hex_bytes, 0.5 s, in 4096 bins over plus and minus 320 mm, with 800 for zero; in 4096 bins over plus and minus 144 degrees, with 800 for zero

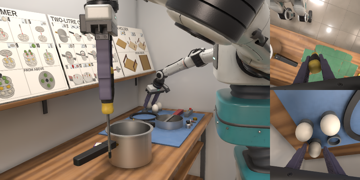R 87 368 1588, -31 85 43, -82 0 -57, 55. L -62 84 491, 0 100 0, 0 0 -100, 29. Base. Camera 412, 0 16 99, 100 3 0

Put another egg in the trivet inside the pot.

8037FF81380180080391B800800800800800800FF9800800800
